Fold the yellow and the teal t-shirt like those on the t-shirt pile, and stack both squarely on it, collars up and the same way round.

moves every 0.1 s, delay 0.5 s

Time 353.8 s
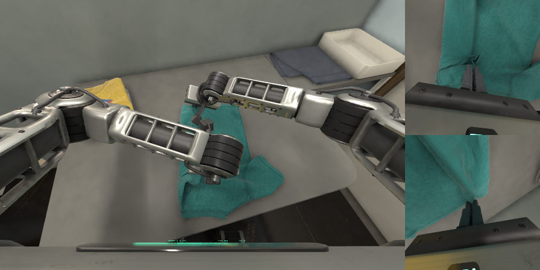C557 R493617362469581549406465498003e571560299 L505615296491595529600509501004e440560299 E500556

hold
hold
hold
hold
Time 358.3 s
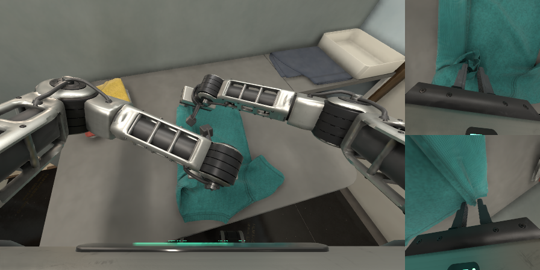C557 R489618363467580550407462499024e568562298 L505618295491595531600509501024e443556301 E500556

R506490499 L505491501
R505489499 L504490502
R504490499 L503491502
R504492499 L502492502
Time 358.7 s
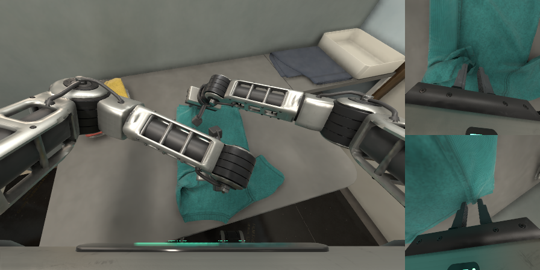C557 R494618362467580550407462499024e572562298 L510617294491594531600509501024e448555302 E500556

R502493499 L502493501
R501494499 L502495501
hold
R501499500
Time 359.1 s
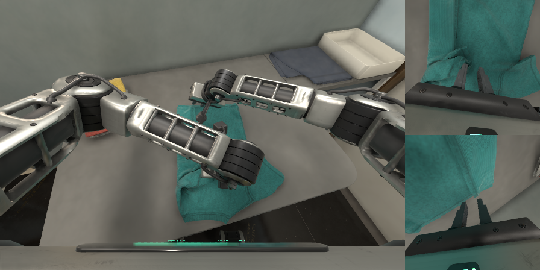C557 R496613362467580550407462499024e576560298 L512613295491594532600509501024e449554302 E500556

hold
R500500500
R501500500500500500503 L500500500499500500503
R506497498499500498500 L499499501
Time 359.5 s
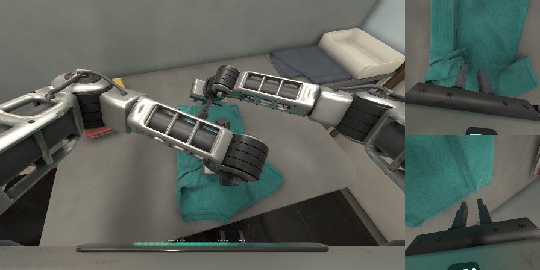C557 R497611362467580550407462499024e577558298 L513611295491594532600509501024e450553303 E500556

R513494497499500497500 L499497503
R520491495499500496500 L499496505
R526489493498499494504 L498496506500500499500
R530487491497499493500 L497495507
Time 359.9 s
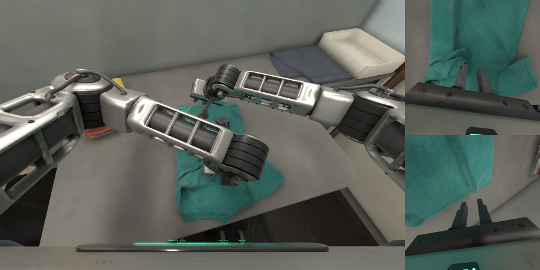C557 R497611362467580550407462499024e577558298 L513611295491595531600509501024e450553303 E500556

R532487490497500492500 L497494507499500499503
R534486489497500492500 L498494508
R534487487497499492505 L498493509500500499500
R534488485497499491500 L497493509500500499500
